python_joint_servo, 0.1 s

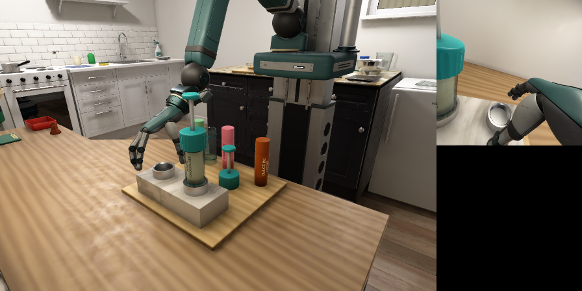R joints -1 54 104 -24 27, 673 37 93, 19 28 -94, 93 -36 8, 93, tips 15 -7 124, 23 100 125, 7 101 125. Torso joints 739. Base. Camera 976 530 365, -66 -65 -38, -70 72 -2
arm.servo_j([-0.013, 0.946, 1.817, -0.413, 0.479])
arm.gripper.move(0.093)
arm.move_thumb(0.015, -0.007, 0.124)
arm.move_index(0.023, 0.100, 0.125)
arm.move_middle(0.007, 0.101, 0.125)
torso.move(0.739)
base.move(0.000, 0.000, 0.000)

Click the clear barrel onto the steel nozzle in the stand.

arm.servo_j([-0.010, 0.851, 1.900, -0.386, 0.439])
arm.gripper.move(0.071)
arm.move_thumb(0.015, 0.006, 0.124)
arm.move_index(0.023, 0.088, 0.125)
arm.move_middle(0.007, 0.089, 0.125)
